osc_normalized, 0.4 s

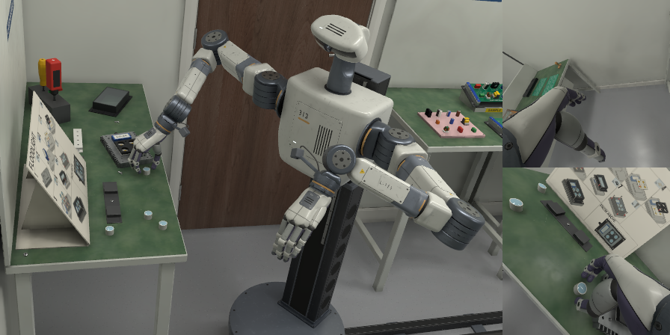R 344 -471 24, 0 0 -100, 94 -34 0, 39, tips 15 20 124, 24 74 125, 6 74 126, -10 40 66, -21 39 60. L 524 218 245, 0 0 -100, -100 0 0, 96, tips 15 12 123, 21 -106 124, 4 -106 125, -13 -107 122, -28 -104 102. Base. Camera 1523 749 1130, -70 -48 -53, -63 76 14

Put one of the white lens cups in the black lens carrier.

[0.001, 0.001, -0.016, 0.000, 0.000, 0.000, 0.29, 0.000, 0.035, 0.000, 0.000, -0.036, 0.000, 0.000, -0.040, -0.003, 0.000, 0.000, 0.000, 0.000, 0.000, 0.000, 0.000, 0.000, 0.000, 0.000, 0.000, 0.000, -1.00, 0.000, 0.000, 0.000, 0.000, 0.000, 0.000, 0.000, 0.000, 0.000, 0.000, 0.000, 0.000, 0.000, 0.000, 0.000, 0.000, 0.000, 0.000]
